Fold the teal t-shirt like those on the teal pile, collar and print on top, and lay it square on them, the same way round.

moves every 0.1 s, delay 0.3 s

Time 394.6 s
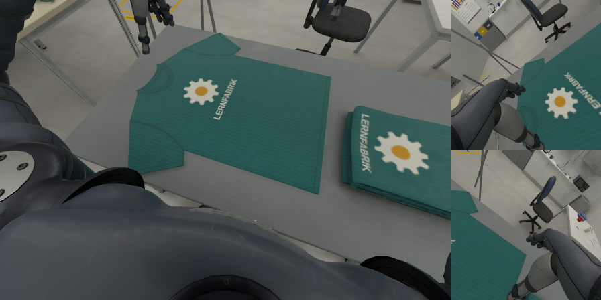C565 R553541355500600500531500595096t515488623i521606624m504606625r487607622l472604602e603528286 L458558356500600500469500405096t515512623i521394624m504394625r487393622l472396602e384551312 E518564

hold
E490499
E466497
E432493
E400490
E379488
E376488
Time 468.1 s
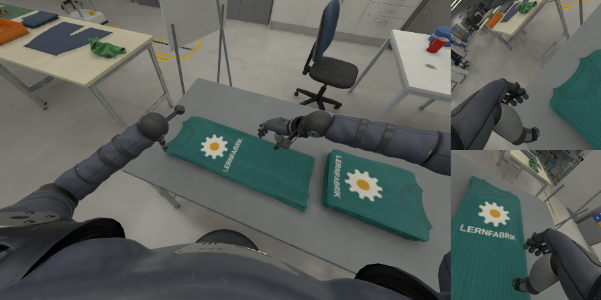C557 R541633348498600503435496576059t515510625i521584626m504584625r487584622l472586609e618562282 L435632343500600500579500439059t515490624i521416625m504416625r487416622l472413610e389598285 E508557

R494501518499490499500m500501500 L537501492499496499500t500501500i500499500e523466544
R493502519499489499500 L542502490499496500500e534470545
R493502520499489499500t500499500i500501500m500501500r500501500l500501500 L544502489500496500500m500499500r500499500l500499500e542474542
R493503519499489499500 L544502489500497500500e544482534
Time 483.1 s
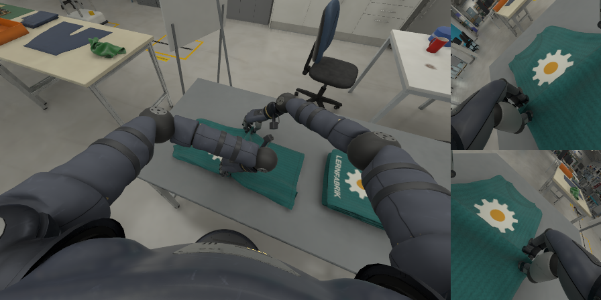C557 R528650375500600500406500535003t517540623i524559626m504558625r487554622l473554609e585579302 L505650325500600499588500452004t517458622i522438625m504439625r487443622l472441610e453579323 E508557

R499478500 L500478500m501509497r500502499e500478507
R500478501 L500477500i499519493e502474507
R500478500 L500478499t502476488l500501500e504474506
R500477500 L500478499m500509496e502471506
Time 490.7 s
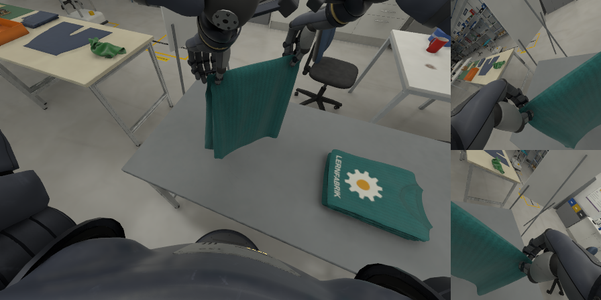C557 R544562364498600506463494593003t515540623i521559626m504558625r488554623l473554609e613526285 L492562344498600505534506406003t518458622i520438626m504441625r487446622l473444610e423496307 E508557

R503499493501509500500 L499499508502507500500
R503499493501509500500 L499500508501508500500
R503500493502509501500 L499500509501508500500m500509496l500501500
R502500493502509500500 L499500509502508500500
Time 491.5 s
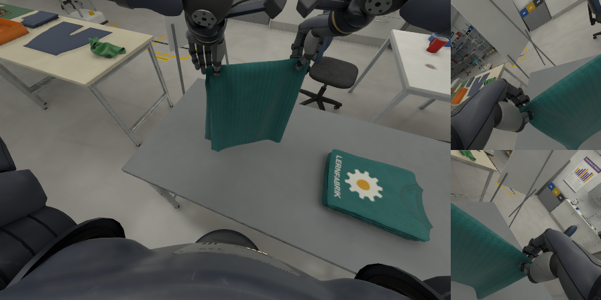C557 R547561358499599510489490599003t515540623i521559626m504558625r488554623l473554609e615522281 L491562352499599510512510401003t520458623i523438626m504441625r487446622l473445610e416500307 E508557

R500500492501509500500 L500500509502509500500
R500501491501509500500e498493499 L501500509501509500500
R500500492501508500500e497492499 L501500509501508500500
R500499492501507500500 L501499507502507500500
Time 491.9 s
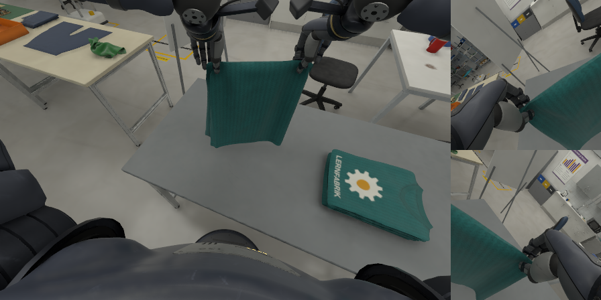C557 R547561355500599512502488599003t515540623i521559626m504558625r488554623l473554609e614521280 L491561356500599512499512401003t520458623i523438626m504441625r487446622l473445610e412503308 E508557

R500499494501505499500 L500500505501506499500
R500500496500504499500 L500499503500504499500
L500499502500502500500
hold
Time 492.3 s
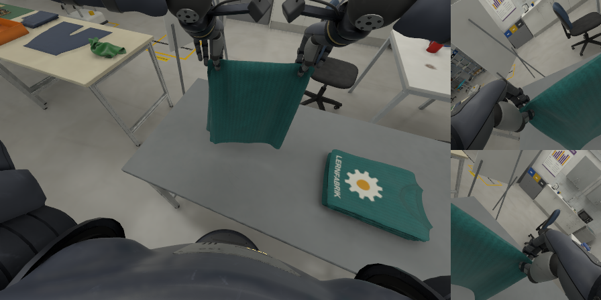C557 R547562352502599513511487598003t515540623i521559626m504558625r488554623l473554609e614519280 L492562359501599514489514402003t520458623i523438626m504441625r487446622l473445610e411505308 E508557

hold
hold
L500500499
hold
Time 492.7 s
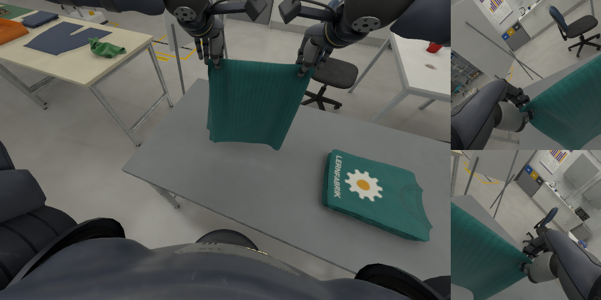C557 R547562352503599513514487598003t514540623i521559626m504558625r488554623l473554609e613518280 L492561360501599513486513402003t520458623i523438626m504441625r487446622l473445610e409506308 E508557

R499499499
hold
hold
R500499500
hold
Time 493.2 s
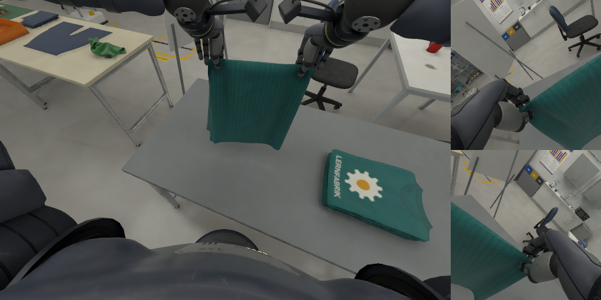C557 R547562352503599513514487598003t514540623i521559626m504558625r488554623l473554609e613518280 L492562360501599513486513402003t520458623i523438626m504441625r487446622l473445610e409506308 E508557

hold
hold
hold
hold
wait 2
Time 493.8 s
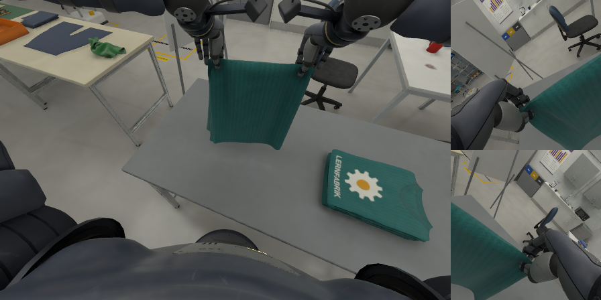C557 R547561352503599513514487598003t514540623i521559626m504558625r488554623l473554609e613518280 L492562360501599513486513402003t520458623i523438626m504441625r487446622l473445610e409506308 E508557

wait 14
B500500499
B501500494
B502500485
B502500474
R502500500 L502500500t499474487 B503500465
B504500457
R502500499 B505500449
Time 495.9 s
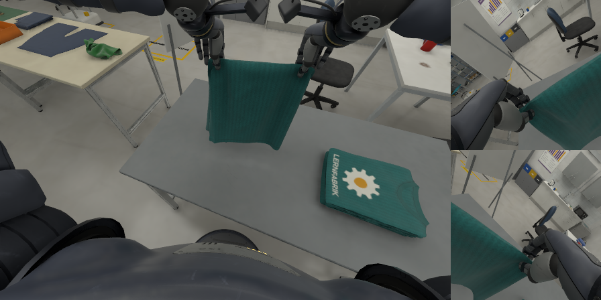C557 R547561352503599513514487598003t514540623i521559626m504558625r488554623l473554609e613518281 L492562360502599513486513402003t520458623i523438626m504441625r487446622l473445610e409506307 E508557

L501499500 B506500442
R501500499 L501499500r500501500 B506500436
B507500430
B507499425
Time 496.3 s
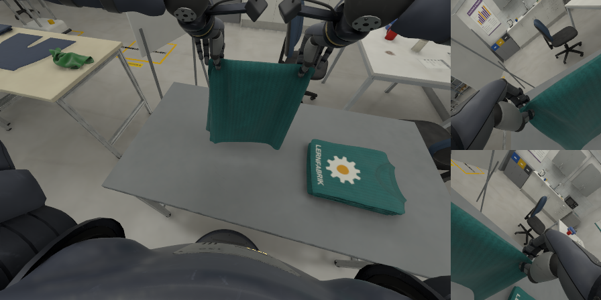C557 R547562352503599513514487598003t514540623i521559626m504558625r488554623l473554609e612518282 L492562360501599513486513402003t520457623i523438626m504441625r487446622l473445610e408506306 E508557

R501499499 B508499421
L501500499 B508499419
B508499418
B508499417
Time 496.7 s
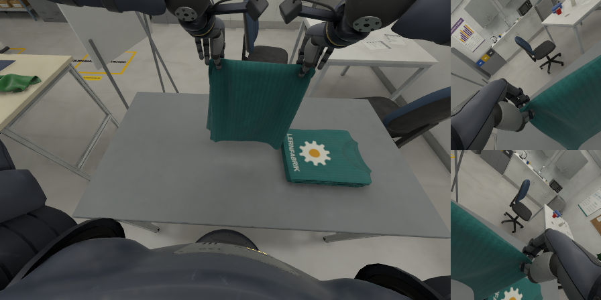C557 R547562352503599513514487598003t514540623i521559626m504558625r488554623l473554609e613518280 L492562360501599513486513402003t521457623i523438626m504441625r487447622l473445610e410506308 E508557

B508499417
B508499418
B507499421
B507499425
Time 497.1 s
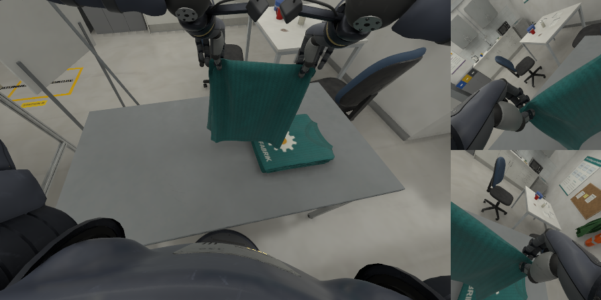C557 R547562352503599513514487598003t514540623i521559626m504558625r488554623l473554609e613518280 L492562360501599513486513402003t521457623i523438626m504442625r487447622l473445610e410506308 E508557

B507499430
B507499436
L499499500 B506499442
B505499449
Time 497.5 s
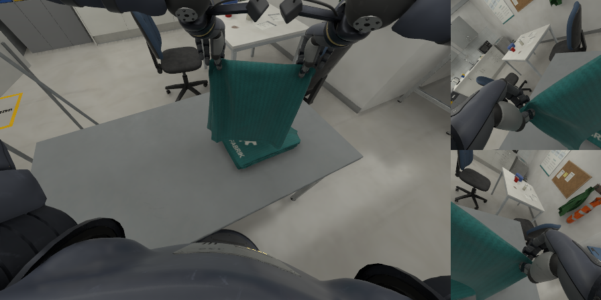C557 R547562352502599513514487598003t514540623i521559626m504558625r488554623l473554609e613518280 L492562360501599513486513402002t521457623i523438626m504442625r487447622l473445610e410506309 E508557

B504500456
R499499499 L498499499m501508496 B503500465
Le499497497 B502500474
R498499500 B501500483
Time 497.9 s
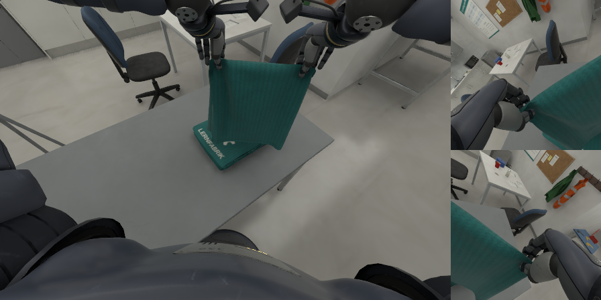C557 R547562352502599513514487598003t514540623i521559626m504558625r488554623l473554609e612518281 L492562360501599513486513402002t522457623i523438626m504442625r487447622l473445610e408506307 E508557

R497499500 L498500499t498474487 B501500492
hold
hold
R500500500
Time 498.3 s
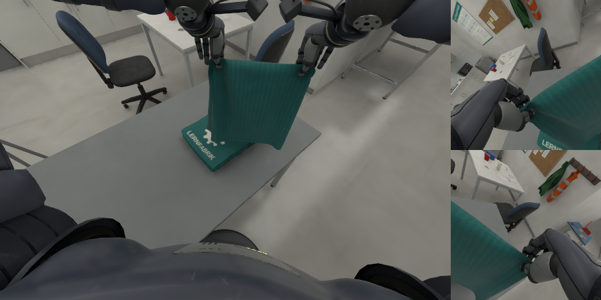C557 R547561352502599513514487598003t514540623i521559626m504558625r488554623l473554609e613518280 L492561360501599513486513402002t522457623i523438626m504442625r487447622l473445610e410505308 E508557

hold
hold
hold
hold
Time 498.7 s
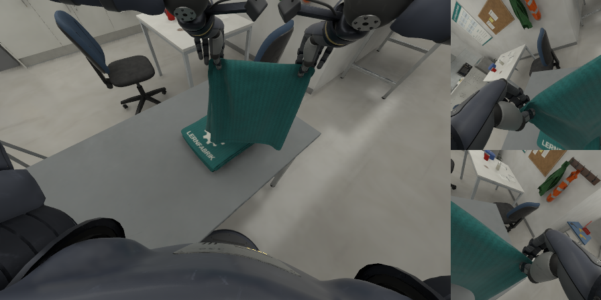C557 R547561352503599513514487598003t514540623i521559626m504558625r488554623l473554609e613518280 L492561360501599513486513402002t522457623i523438627m504442625r487447622l473445610e410505308 E508557

hold
hold
hold
hold
hold
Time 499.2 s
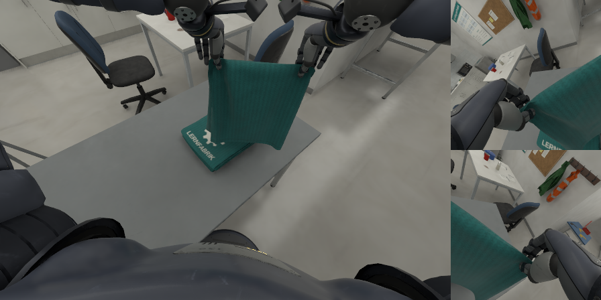C557 R547561352503599513514487598003t514540623i521559626m504558625r488554623l473554609e613518280 L492561360501599513486513402002t522457623i523438627m504442625r487447622l473445610e410505308 E508557

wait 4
R500499501500501500500 L500500504501501500500
R500499503500502500500 L501500509502502500500
R500500506501504500500 L501500514502502499500
R500500508501505500500 L502499518503503499500
R499500509501505500500 L502499521504504499500
R500500509501506500500 L503499523505504499500
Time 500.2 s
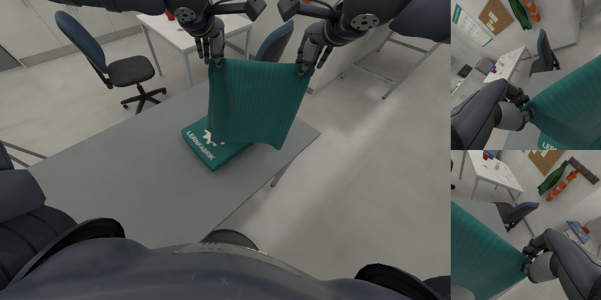C557 R547561352503599513515487598003t514540623i521559626m504558625r488554623l473554609e612518281 L492562361502599515485515402002t522457623i523438627m504442625r487447622l473445610e410506308 E508557

R501500510501506500500 L503500524505504499500e503505505
R501500510501506500500 L504500523505505499500e503505505
R501500510501506500500 L505500523504505499500e503506505
R501500511501506500500 L505500523504504499500
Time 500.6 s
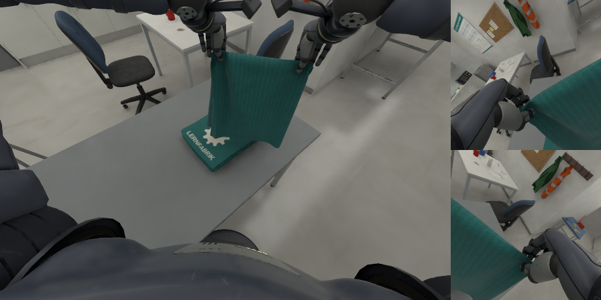C557 R547561357504599514524485596003t514540623i521559626m504558625r488554623l473554609e609517284 L493561372504598520480521404002t522457623i523438627m504442625r487447622l473445610e410509311 E508557

R501500511501506500500 L505499524505504498500
R501499511501506500500 L505499523505505498500
R500499511501505499500 L505499523504505498500
R501499511501506499500 L506500523504504499500i497522491
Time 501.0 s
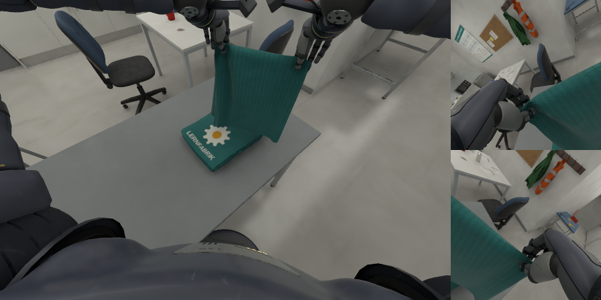C557 R547561361505599515532484593003t514540623i521559626m504558625r488554623l473554609e605517287 L496561382507596526474527407002t523457623i523438627m504442625r487447622l473445610e412512314 E508557

R501500511501506500500 L506500523504504499500e508506506
R502500512501506500500 L507500523504505498500e508506506
R502500512501506500500 L508500522504505498500e508507507
R502500512501506499500 L508501522505505498500e509509508
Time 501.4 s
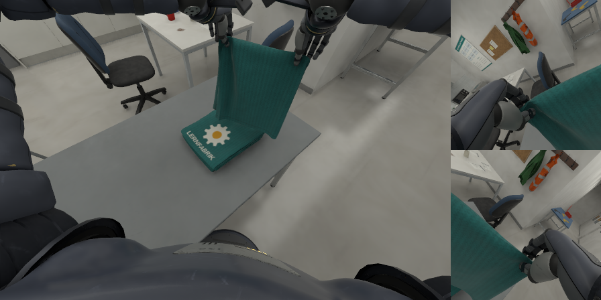C557 R548561366507599516539483591003t514540623i521559626m504558625r488554623l473554609e602517290 L498561391510595530468532411002t522456623i522437627m504442625r487447622l473445610e414515316 E508557

R502501512501506499500 L507500523505504498500e510509507
R502501512501506500500 L508501523504504498500t498475487e511510507
R502501513501506500500 L509501523504505498500e512510508
R503501513501506499500 L510502522504505498500e513510508
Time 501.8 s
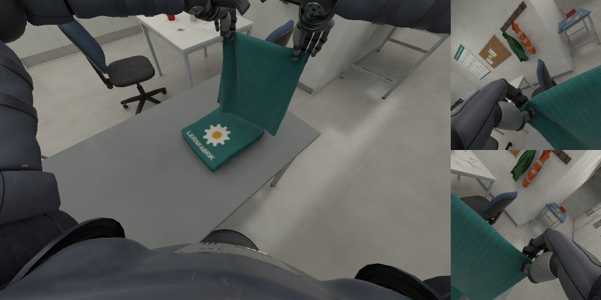C557 R548562372509598516547482586003t514540623i521559626m504558625r488554623l473554609e597517294 L502562402515592535462539416001t522456622i519437627m504442625r487447622l473445610e419519320 E508557

R503502513501505499500 L509502522504505498500e514511508
R503502513501505500500 L509502522504504497500e514512507
R502503513501505500500 L509502522504504497500
R503503513501505499500 L509503522503504498500
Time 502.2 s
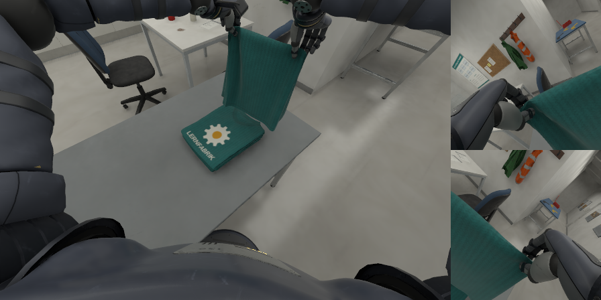C557 R550562377511598516554480582003t514540623i521559626m504558625r488554623l473554609e593518297 L506563412520590539457544421001t522456622i519437627m504442625r487447622l473445610e425523323 E508557

R503503513501505499500 L509503522503504498500
R503504513501505499500 L509504521503503498500
R502508513501504499500e488503507 L509507520503503499500
R502510512501504499500 L508510520503503499500
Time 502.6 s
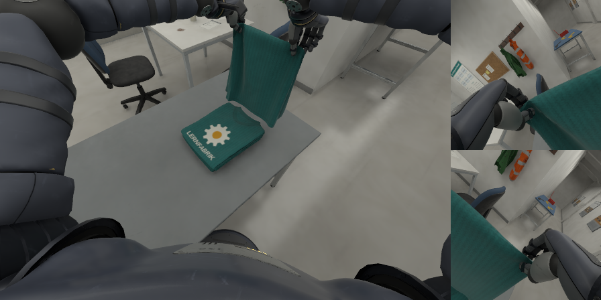C557 R551564383513598517560479577003t514540623i521559626m504558625r488554623l473554609e588519300 L510564422526587541454549426001t522456622i519437627m504442625r487447622l473445610e432530326 E508557

R502510511502503499500 L507511518503502498500
R502510510502503499500 L506511515
R502509507 L505508511502501499500
R501506505501501499500 L504506508
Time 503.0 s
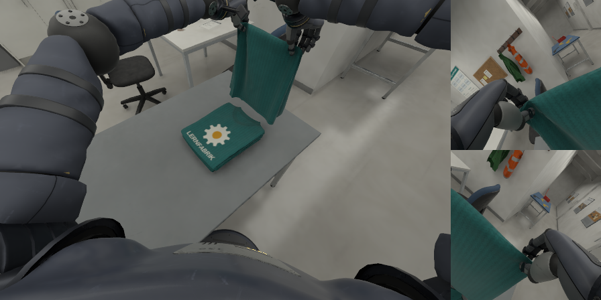C557 R552567388515598517564478574003t514540623i521559626m504558625r488554623l473554609e584521302 L514567429529585543451552430001t522455622i519437627m504442625r487447622l473445610e439537328 E508557

hold
hold
hold
hold
